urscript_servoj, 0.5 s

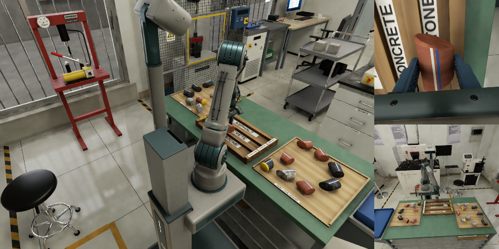R joints -26 20 9 126 -6 34 -50, 383 219 111, 1 -1 -100, -100 -1 -1, 49. Torso joints 556. Base. Camera -386 -467 886, 46 65 -60, 81 -59 -1
servoj([-0.4616, 0.3413, 0.1599, 2.2045, -0.1118, 0.6021, -0.8802])
rq_move(141)
set_torso([0.556])
set_base([0.000, 0.000, 0.0000])

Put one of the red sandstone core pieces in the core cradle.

servoj([-0.4773, 0.4316, 0.1449, 2.2216, -0.1336, 0.4915, -0.8497])
rq_move(167)
